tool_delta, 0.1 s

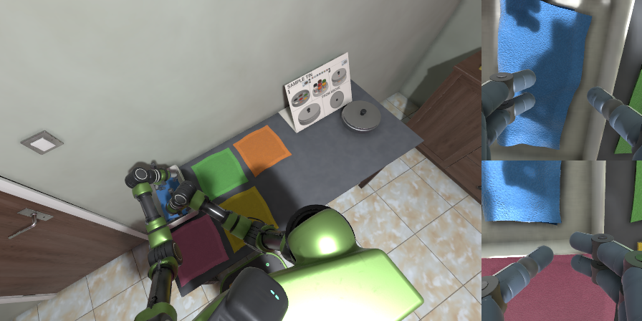R -391 1080 306, -9 99 14, 87 0 50, 15, tips 0 -16 145, 12 16 146, -12 15 146. L -484 1078 445, -9 99 13, 87 2 50, 47, tips 0 32 146, 12 -32 147, -12 -32 147. Base. Camera 1980, -9 89 46, 99 10 0

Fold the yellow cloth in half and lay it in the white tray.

R463539487501496500501t500500500i500500500m500500500 L462542487497497500492t500496499i500503499m500504499 B500500500
